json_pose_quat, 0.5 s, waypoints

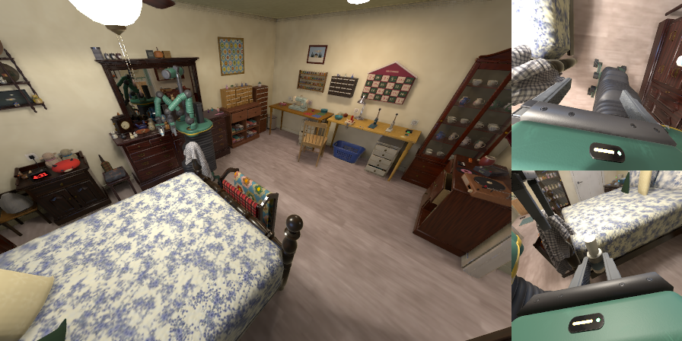R 390 -10 289, 16 88 -44, 98 -17 0, 29. L 286 205 335, 0 0 -100, 0 -100 0, 110. Base. Camera 691 2398 1204, -50 -64 -58, -80 60 1
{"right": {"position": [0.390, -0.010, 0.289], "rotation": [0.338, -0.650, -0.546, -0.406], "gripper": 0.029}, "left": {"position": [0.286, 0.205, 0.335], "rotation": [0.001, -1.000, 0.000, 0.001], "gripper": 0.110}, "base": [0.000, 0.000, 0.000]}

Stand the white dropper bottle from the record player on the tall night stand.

{"right": {"position": [0.389, -0.010, 0.290], "gripper": 0.023}, "left": {"position": [0.285, 0.205, 0.335], "rotation": [0.000, -1.000, 0.000, 0.001]}, "base": [0.085, -0.027, 0.051]}
